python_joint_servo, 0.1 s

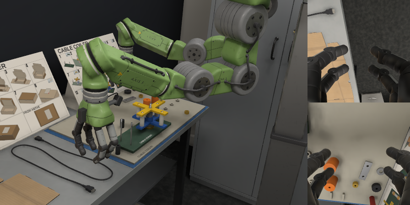R joints -9 23 34 51 128 138 134, 600 -113 127, -1 0 -100, 100 4 -1, 88, tips 18 -52 147, 18 52 147, -18 52 147, -18 -53 147. L joints 56 -6 85 37 114 155 42, 336 565 226, 1 0 -100, -96 28 -1, 35, tips 18 25 147, 18 -25 147, -18 -25 147, -18 25 147. Torso joints 776. Base. Camera -95 1259 737, 34 -85 -41, -91 -40 7
right.servo_j([-0.157, 0.399, 0.585, 0.891, 2.232, 2.410, 2.340])
right.gripper.move(0.088)
right.move_thumb(0.018, -0.052, 0.147)
right.move_index(0.018, 0.052, 0.147)
right.move_middle(-0.018, 0.052, 0.147)
right.move_ring(-0.018, -0.053, 0.147)
left.servo_j([0.970, -0.106, 1.491, 0.638, 1.991, 2.712, 0.727])
left.gripper.move(0.035)
left.move_thumb(0.018, 0.025, 0.147)
left.move_index(0.018, -0.025, 0.147)
left.move_middle(-0.018, -0.025, 0.147)
left.move_ring(-0.018, 0.025, 0.147)
torso.move(0.776)
base.move(0.000, 0.000, 0.000)

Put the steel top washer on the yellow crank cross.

right.servo_j([-0.071, 0.545, 0.446, 0.828, 2.305, 2.293, 2.456])
right.move_index(0.018, 0.053, 0.147)
left.servo_j([0.970, -0.105, 1.491, 0.637, 1.990, 2.712, 0.727])
left.move_middle(-0.018, -0.024, 0.147)
left.move_ring(-0.018, 0.024, 0.147)
